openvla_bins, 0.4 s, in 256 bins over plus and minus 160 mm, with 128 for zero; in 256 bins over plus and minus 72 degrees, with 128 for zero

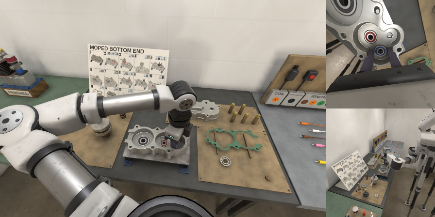R 50 125 556, 0 71 71, 46 -63 63, 40. Base. Camera 1388, 0 -70 -71

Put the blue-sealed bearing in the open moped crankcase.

128 127 127 128 128 128 36 128 128 128
